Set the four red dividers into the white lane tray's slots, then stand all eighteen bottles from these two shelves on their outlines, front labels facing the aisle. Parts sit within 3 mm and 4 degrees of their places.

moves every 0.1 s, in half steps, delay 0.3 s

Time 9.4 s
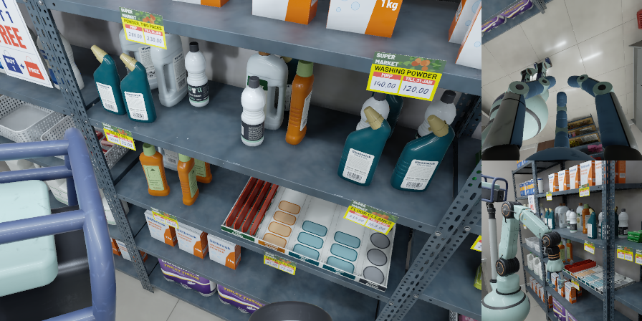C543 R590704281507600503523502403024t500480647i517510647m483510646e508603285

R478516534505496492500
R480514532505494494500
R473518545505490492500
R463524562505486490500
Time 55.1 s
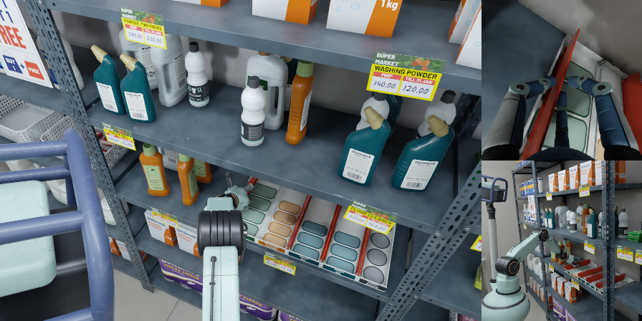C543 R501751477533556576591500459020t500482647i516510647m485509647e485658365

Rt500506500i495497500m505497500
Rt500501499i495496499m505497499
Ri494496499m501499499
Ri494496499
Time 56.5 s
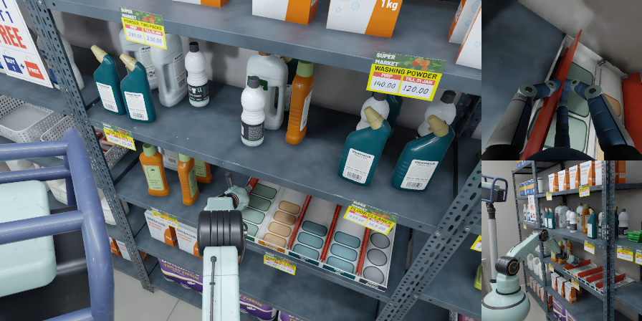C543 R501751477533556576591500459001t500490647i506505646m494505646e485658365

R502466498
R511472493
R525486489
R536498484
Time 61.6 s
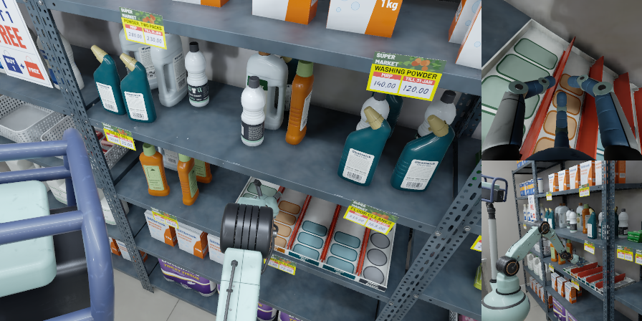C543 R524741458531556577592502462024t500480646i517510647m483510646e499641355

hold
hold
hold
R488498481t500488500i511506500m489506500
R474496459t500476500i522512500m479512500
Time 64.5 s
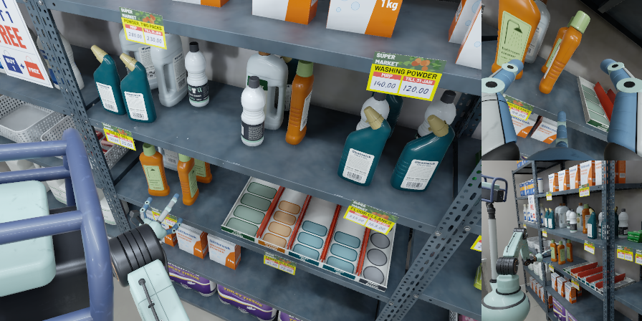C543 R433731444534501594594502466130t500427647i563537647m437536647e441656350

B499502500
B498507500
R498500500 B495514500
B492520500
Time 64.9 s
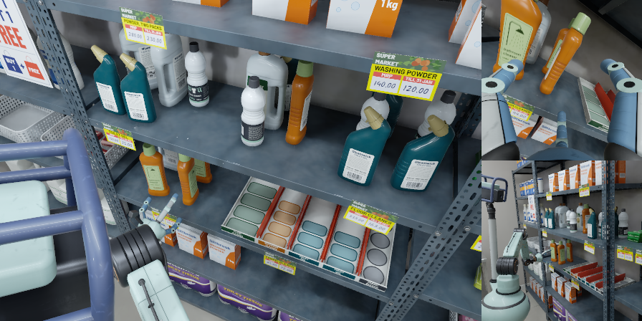C543 R432731444534501594594503466130t500427647i563537647m437536647e441657350

B490526500
B489530500
B488532500
B488532500
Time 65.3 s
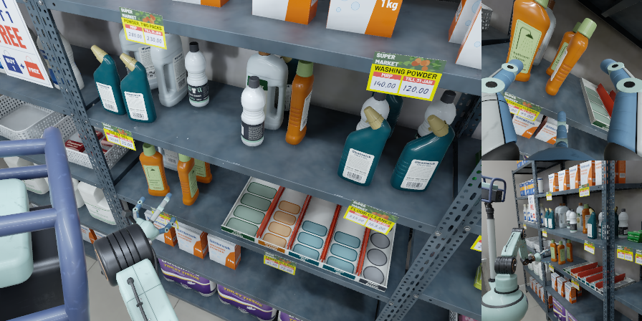C543 R425731444533501594594503467130t500427647i563537647m437536647e435656351

B488531500
B489528500
B491524500
B493518500
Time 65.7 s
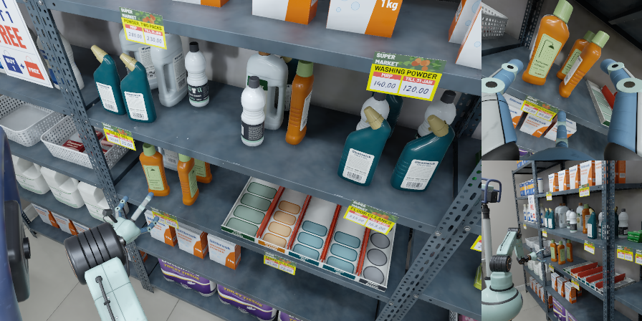C543 R412731445533501594594502467130t500427647i563537647m437536647e420656352

B496511500
R504498498502500500500
hold
hold
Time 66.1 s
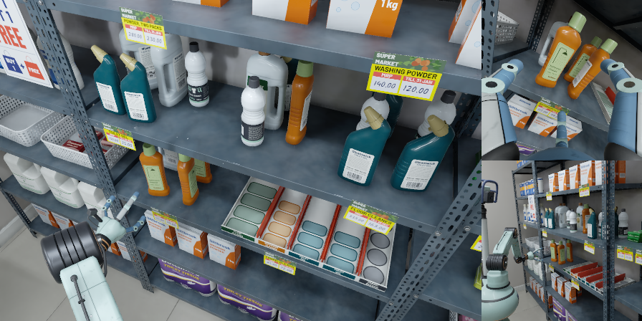C543 R399731446534501594594502466130t500427647i563537647m437536647e409656352

hold
hold
R508500521
R521498545500502500500
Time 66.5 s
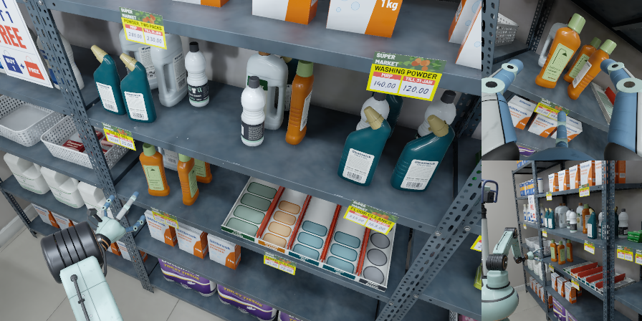C543 R400730446534500594594503466130t500427647i563537647m437536647e408657353

R531500564
R532500574500502500500
R527500563500502500500
R519500544
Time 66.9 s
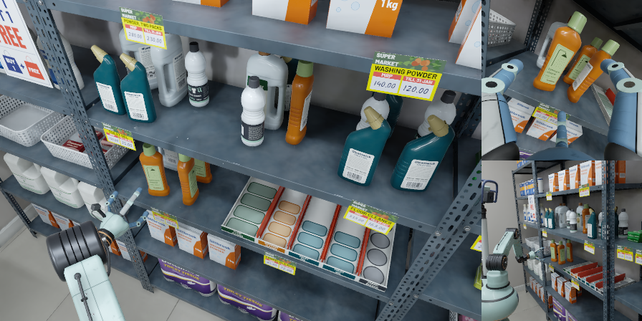C543 R402730452535500594594503465130t500427647i563537647m437536647e409658354

R510498521
hold
hold
hold
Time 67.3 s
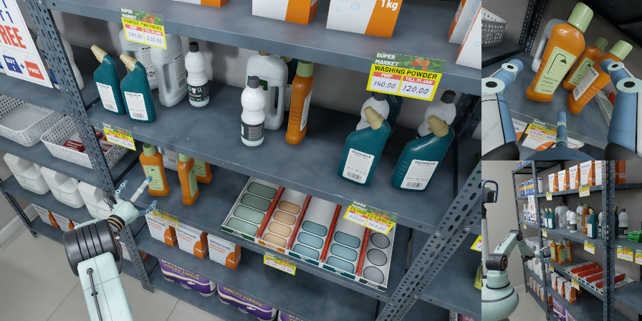C543 R408730464536500593593503464130t500427647i563537647m437536647e414663359

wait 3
R506500517
R512500534
R517500546
R520500553500500502500
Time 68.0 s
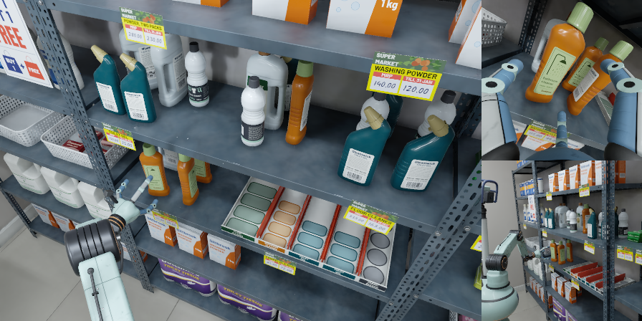C543 R408730465535500594594502465130t500427647i563537647m437536647e415663359

R521500551
R519500546
R517500544
R516500542
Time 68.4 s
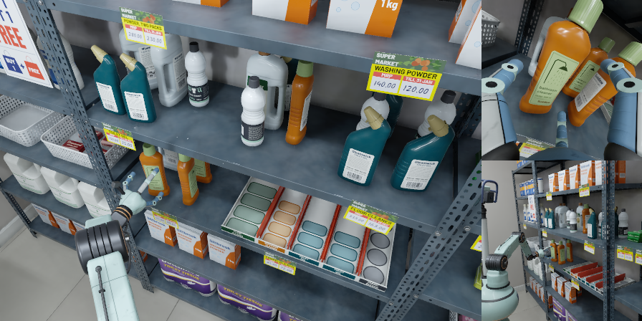C543 R412730475536500593593503464130t500427647i563537647m437536647e417668363

R514500536
R509500527
R504500515
hold
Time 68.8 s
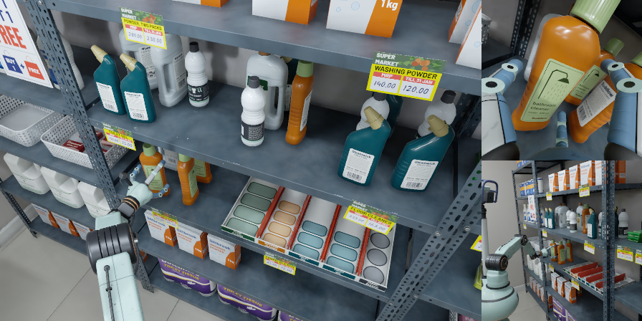C543 R416730485536500593593503464130t500427647i563537647m437536647e421674365

hold
hold
Rt500516501i489493501m512493501
Rt500516502i486492502m515492502
Rt500515501i487492501m514492501
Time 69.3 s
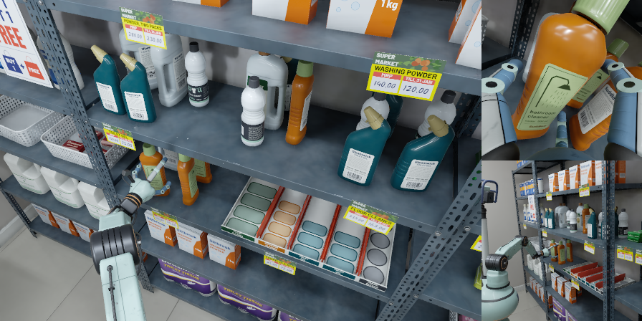C543 R417730487536500593593503464130t500427647i563537647m437536647e422677367

Rt500511499i489494499m511494499
Rt500511499i490494499m511492499
Rt500514499i489492499m513490499
Rt500519498i487489498m514487498
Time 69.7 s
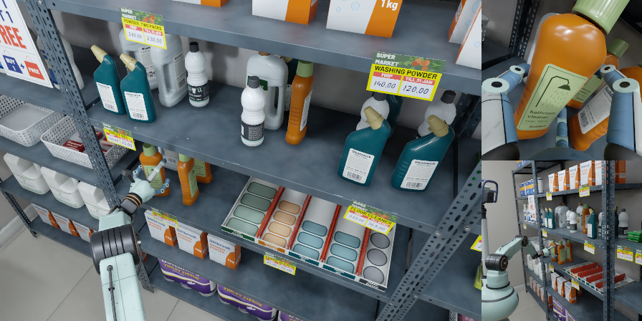C543 R417730487536500593593503464103t500440648i551530648m449530648e422676366

Rt500524497i486486498m515485498
Rt500529497i486482498
Rt500532495i486479497
hold
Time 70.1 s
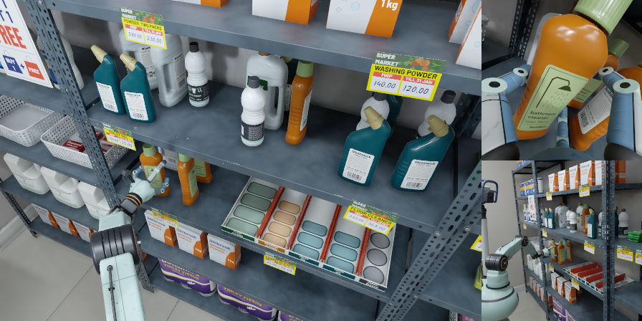C543 R417730487536500593593503464094t500443647i545530647m455529647e422677367

hold
R500498500t500511499i495491499
R498496500t500516498i493486498
R498492500500500498500t500521498i491482498
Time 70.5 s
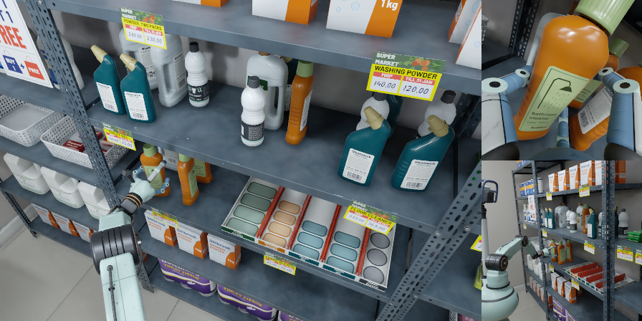C543 R417730487536500593593503464092t500445647i545529647m455530647e422677367

R498486500t500529496i488479497
R498480500500500498500t500532495i488476496
R498480500t500534494i488475496
R498484498
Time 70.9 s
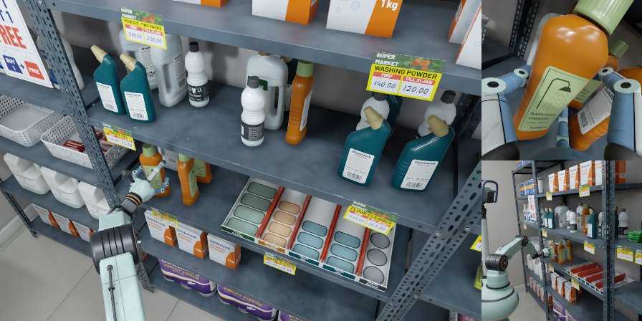C543 R417729488536500593593502464092t500444646i545529646m456529647e422676366

hold
R500496500
hold
R502496496
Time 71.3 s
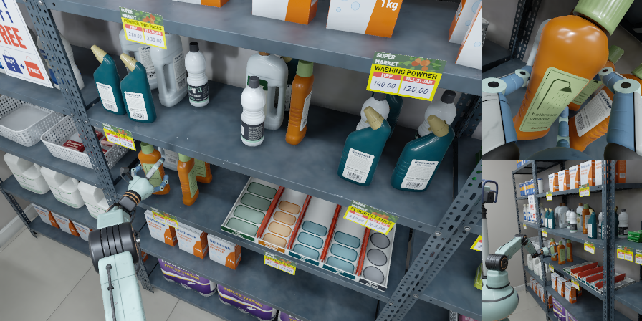C543 R416726487536500593593501464091t500446646i545529646m457530647e422674366

R510492479
R523488456500504500500
R539484434500506500500
R551482421500508500500
